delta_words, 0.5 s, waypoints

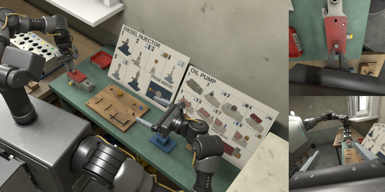R 6 896 747, -82 7 57, 57 -2 82, 110. L -407 1113 1217, 0 100 0, -83 0 -55, 14. Camera 1191, -1 74 67, 100 1 0

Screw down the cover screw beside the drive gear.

R right 0 L up 3 near 1 ccw 54
